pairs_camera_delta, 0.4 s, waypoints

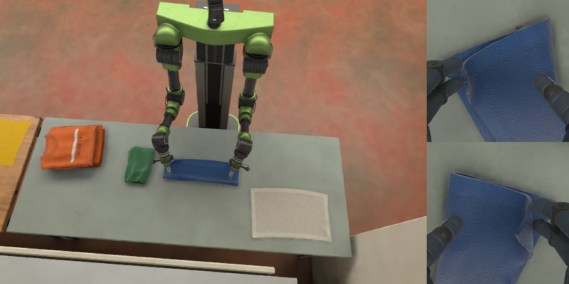R -282 153 1836, -3 47 88, -33 -84 43, 73, tips 0 -46 146, 12 44 147, -12 44 147. L 130 181 1829, -2 47 88, -51 75 -41, 73, tips 0 46 146, 12 -44 147, -12 -44 147. Base. Camera 2599, 2 -40 -91

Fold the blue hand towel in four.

R: position x=+0 y=-2 z=+0 rotation rx=+0.3 ry=+0.0 rz=+0.0 grip=+2 thumb thumb_x=+0 thumb_y=-1 thumb_z=+0 index index_x=+0 index_y=+1 index_z=+0 middle middle_x=+0 middle_y=+1 middle_z=+0 | L: position x=+0 y=-2 z=+0 rotation rx=+0.4 ry=-0.2 rz=+0.1 grip=+2 thumb thumb_x=+0 thumb_y=+1 thumb_z=+0 index index_x=+0 index_y=-1 index_z=+0 middle middle_x=+0 middle_y=-1 middle_z=+0 | base forward=+0 left=+0 turn_left=+0.0
